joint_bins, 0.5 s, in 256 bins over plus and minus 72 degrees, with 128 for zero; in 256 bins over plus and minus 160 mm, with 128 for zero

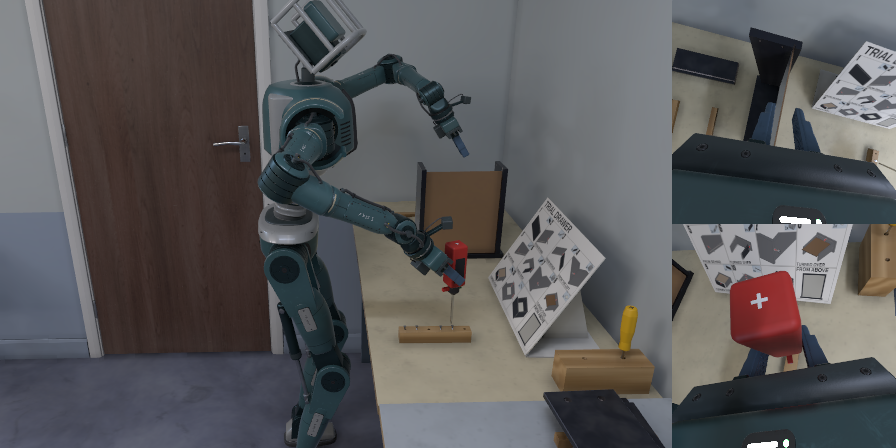R joints 94 104 -127 121 66 -16 6, 381 -400 184, 68 25 -69, 34 -94 -1, 42. L joints 110 34 -104 113 -107 75 82, 503 104 361, 52 0 -85, 0 -100 0, 26. Torso joints 475. Base. Camera 76 -1696 829, 2 93 -36, 100 -2 -1

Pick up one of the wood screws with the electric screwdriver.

126 127 128 128 125 130 132 74 128 128 128 128 128 128 128 59 127 128 128 128
